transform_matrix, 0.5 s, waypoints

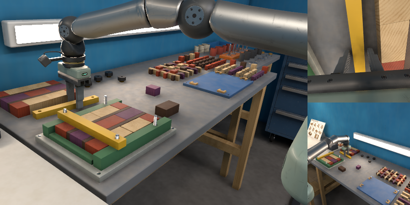R 745 208 16, 0 0 -100, 100 -9 0, 37. Base. Camera 100 683 351, 54 -75 -38, -79 -60 7
matrix: 0.086 0.996 -0.001 0.745 0.996 -0.086 0.001 0.208 0.001 -0.001 -1.000 0.016; gripper: 0.037
base: 0.000 0.000 0.000

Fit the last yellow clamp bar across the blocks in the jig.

matrix: 0.103 0.995 -0.001 0.742 0.995 -0.103 0.001 0.208 0.001 -0.001 -1.000 0.028; gripper: 0.000
